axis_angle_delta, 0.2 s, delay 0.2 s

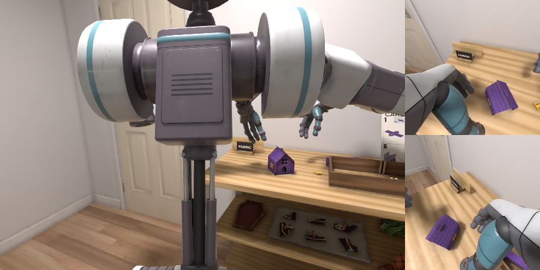R 608 -446 189, -37 30 -88, 92 23 -31, 74, tips 21 11 153, 30 105 155, 5 106 155. L 550 -207 187, -18 -44 -88, -93 -23 30, 74, tips 21 -11 153, 30 -105 155, 6 -105 155. Base. Camera -515 -57 473, 96 10 -24, 9 -99 -4

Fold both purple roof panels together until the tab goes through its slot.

done
